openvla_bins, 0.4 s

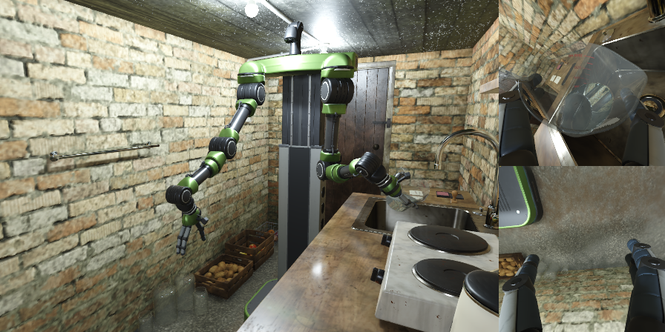R -233 321 1271, 1 99 17, -47 15 -87, 126, tips 0 -75 146, 12 74 147, -12 74 147. L 647 102 1258, 84 21 51, 11 84 -53, 117, tips 0 69 146, 12 -66 148, -12 -65 147. Camera 1326, -1 -99 -16

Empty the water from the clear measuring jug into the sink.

128 128 128 128 128 128 255 128 128 128 128 128 128 128 128 128 131 146 127 165 136 133 207 128 128 128 128 127 128 128 128 128
